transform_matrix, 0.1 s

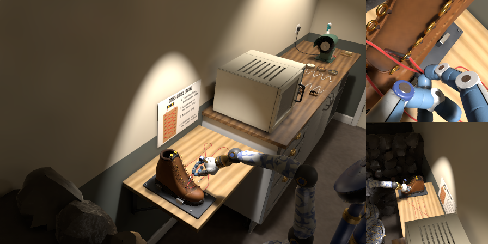R 624 -18 922, 73 17 -66, 18 -98 -5, 11, tips 0 28 102, 5 2 145, -7 0 144. Base. Camera 121 1125 2038, 38 -75 -54, -87 -48 5
matrix: 0.656 0.182 0.732 0.624 0.084 -0.982 0.169 -0.018 0.750 -0.049 -0.660 0.922; gripper: 0.011; thumb: 0.000 0.028 0.102; index: 0.005 0.002 0.145; middle: -0.007 0.000 0.144
base: 0.000 0.000 0.000

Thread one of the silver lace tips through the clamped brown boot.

gripper: 0.019; thumb: 0.000 0.028 0.101; index: 0.011 0.007 0.147; middle: -0.012 0.006 0.146
